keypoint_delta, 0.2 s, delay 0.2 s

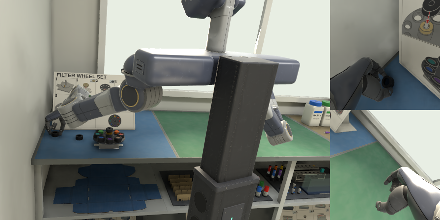R 374 396 1376, 0 100 0, -47 0 88, 32, tips 15 15 125, 15 79 126, 6 44 74, -10 40 66, -21 39 59. L -460 594 1261, -1 100 0, 100 1 4, 17, tips 15 -25 125, 15 -70 126, 7 -43 74, -10 -40 66, -22 -39 60. Base. Camera 613, 4 32 95, 99 -11 0

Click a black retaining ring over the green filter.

R500500500502500496498500504t500500500i500501500m500500500r500500500l500500500 L500491499483499500517499501t501486496i502514497m500500497r500500497l501500497 B500500500
